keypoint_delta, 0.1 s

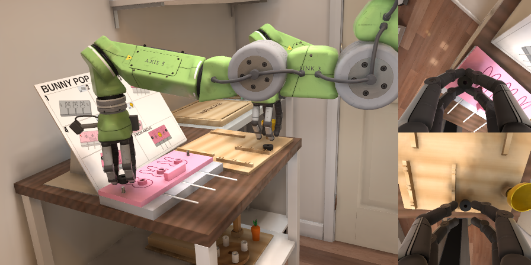R 170 335 1024, 0 100 0, 50 0 87, 23, tips 18 -19 147, 18 19 146, -18 20 147, -18 -20 146. L -189 325 759, 1 100 0, -7 0 100, 0, tips 19 7 145, 18 -6 145, -18 -6 145, -18 8 145. Base. Camera 396, -2 30 95, 100 7 0

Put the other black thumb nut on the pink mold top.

R500500500498500496502500504i500500500m500500500r500500500 L499503500498500500498500500t499494497i500511495m500510496r500489495 B500500500
